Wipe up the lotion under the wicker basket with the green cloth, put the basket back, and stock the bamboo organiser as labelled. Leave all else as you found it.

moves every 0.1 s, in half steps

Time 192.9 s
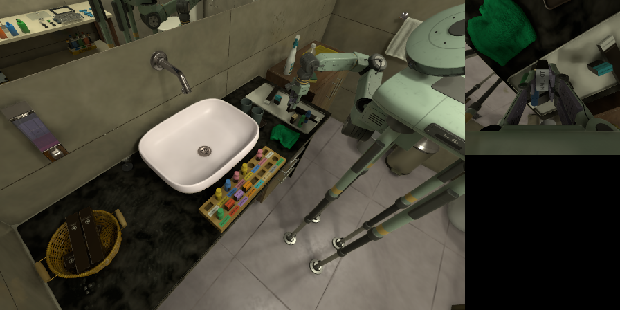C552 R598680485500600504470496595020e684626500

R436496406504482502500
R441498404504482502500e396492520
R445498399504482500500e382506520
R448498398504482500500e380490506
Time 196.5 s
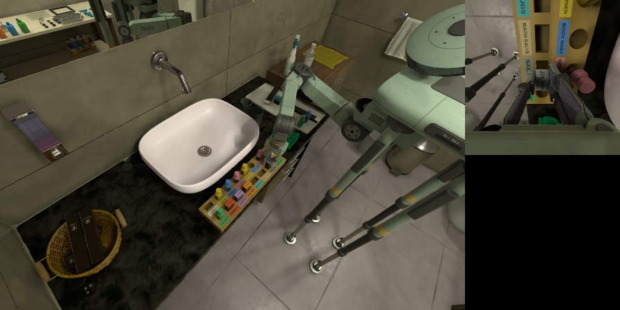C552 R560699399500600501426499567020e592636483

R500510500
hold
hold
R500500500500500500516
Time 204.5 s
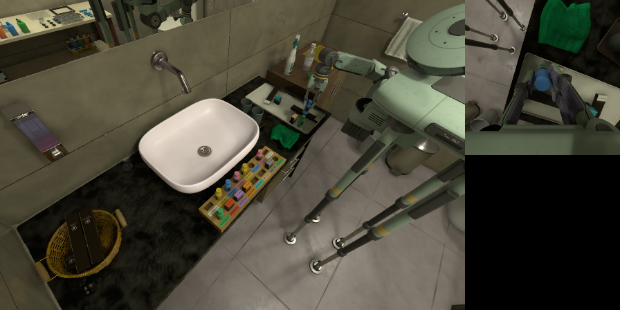C552 R614674476494598481406500533028e706635492

R423498424497464501500
R422498422497464501500
R422498422499464502500
R422498422499464502500e376470530
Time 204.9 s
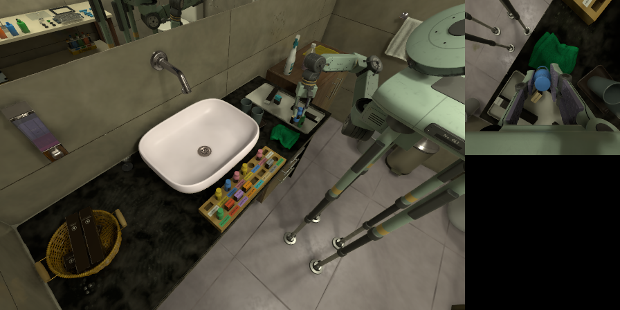C552 R598673459499598480400501506028e681630502

R422498422499464502500e372470520
R420498421499462502500e362474511
R421498423499464502500
R421498423499464502500
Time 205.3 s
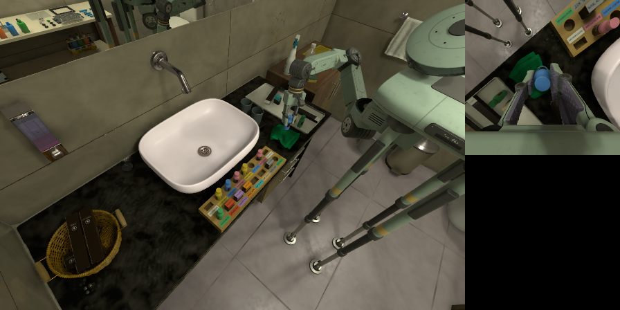C552 R581672442505598480402501479028e652624505

R421498423499464502500e359508485
R423498424499464502500e356524477
R424498422500464500500e363516463
R422498422500464500500
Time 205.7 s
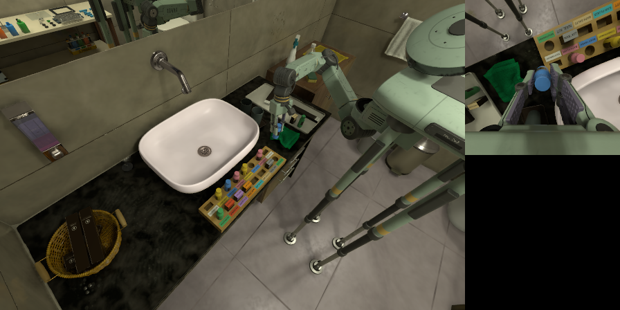C552 R564672426510598482411501454028e622626499

R420498421499464502500
R421500423499462502500
R422502426501462503500
R428508431501466503500
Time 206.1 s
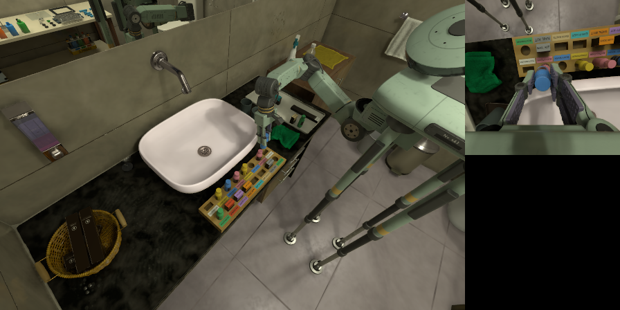C552 R547672409515598486428501431028e597627484

R444526445499474502500
R459548461499482502500
R476566480499490502500
R490574493
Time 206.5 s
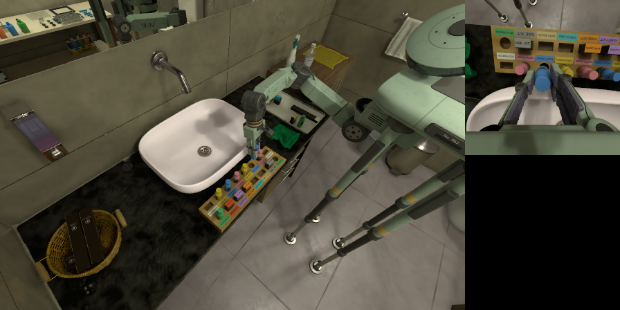C552 R538681400517598488439501421028e586632475

R498564499499500502500
R499542502
R502522501
hold
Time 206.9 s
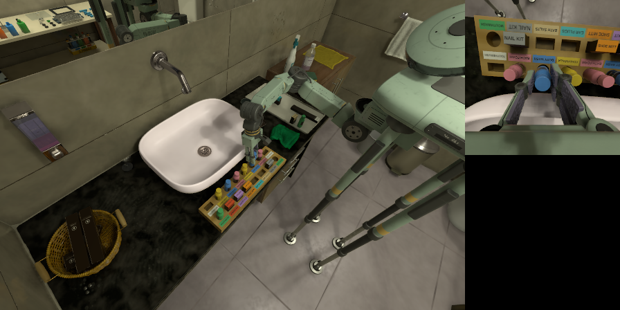C552 R538691399516598488439500421028e586637476

R499500502
hold
hold
hold
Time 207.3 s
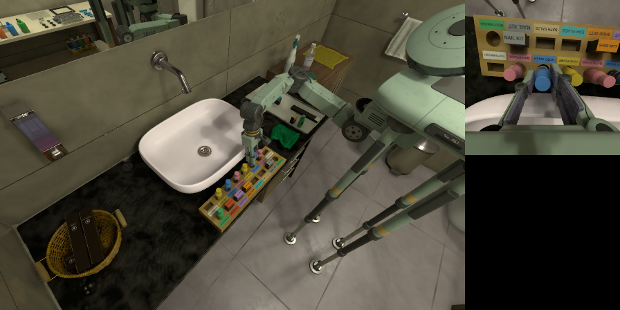C552 R538691400516598488439500421028e586637477

hold
hold
hold
R499506497
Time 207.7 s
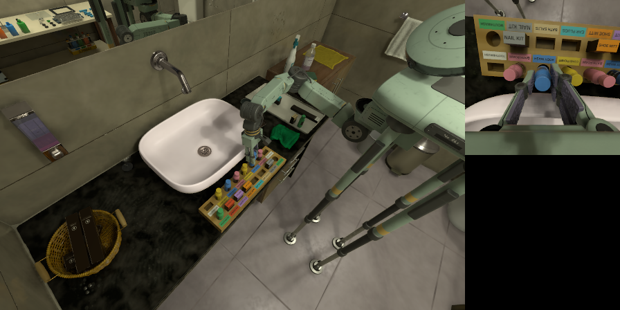C552 R538691400516598488439500421028e586637477

R500510496
R499514497
R500516500
R500520500
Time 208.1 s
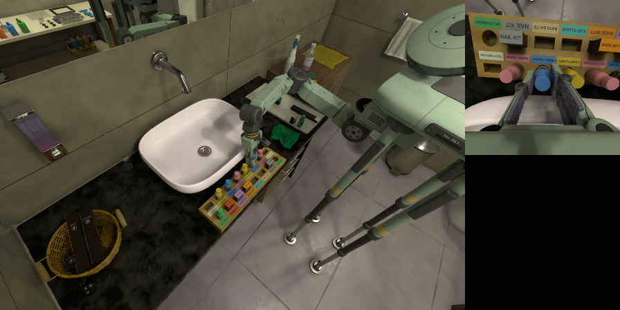C552 R538694399516598488439500421028e585638476

R500520500
R500520500
R500518500
R500512500
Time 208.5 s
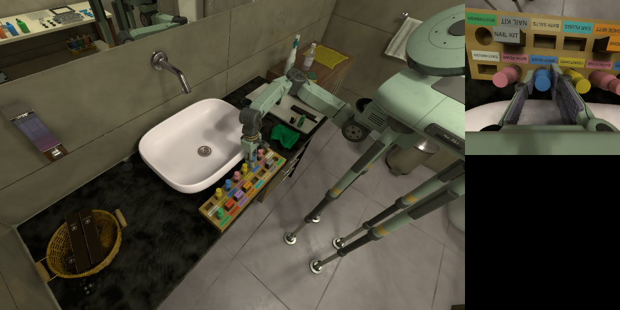C552 R538698399516598488439500421028e585641477

hold
hold
R500500500500500500516
hold
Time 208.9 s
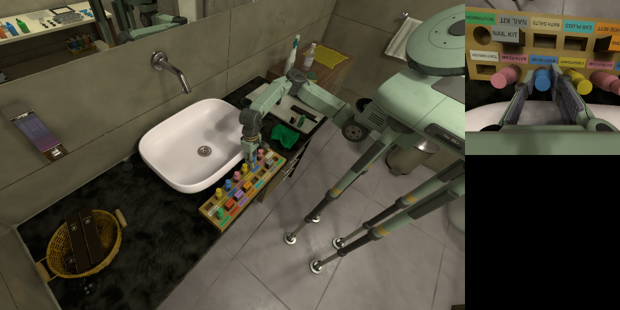C552 R538699399516598488439500421028e585641477

hold
hold
hold
hold
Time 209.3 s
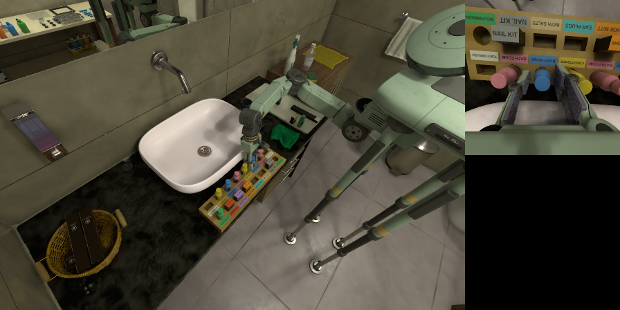C552 R538699399516598488439500421044e585641477

hold
hold
R500484500500500500493
R500462500
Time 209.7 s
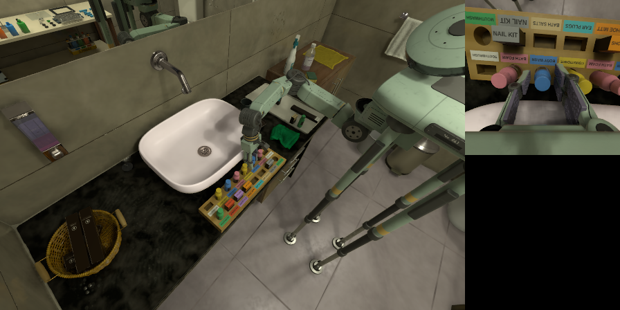C552 R538698399516598488439500421043e585640477

R502430501
R504410506e512450497
R513412533502502501500
R524426562
